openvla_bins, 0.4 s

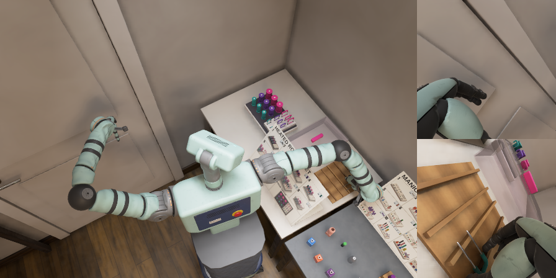R 728 233 1637, 30 34 89, -48 -76 44, 23, tips 12 15 104, 13 64 106, 5 37 62. L -418 -40 1448, 8 49 87, 31 81 -49, 81, tips 13 10 103, 18 -89 104, 3 -90 105. Base. Camera 1617, -8 -49 -87

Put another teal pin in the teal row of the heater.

128 128 128 128 128 128 45 128 133 128 128 123 128 128 128 128 128 128 128 128 128 128 255 128 128 128 128 128 128 128 128 128 128 128 128
